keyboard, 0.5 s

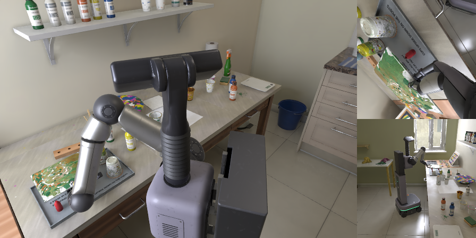R -417 678 585, -68 -2 73, 3 100 6, 0, tips 13 32 104, 18 43 105, 3 43 105, -10 42 102. Base. Camera 784, -1 55 83, 100 2 0

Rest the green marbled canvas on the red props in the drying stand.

> f30 s2 k5 l4
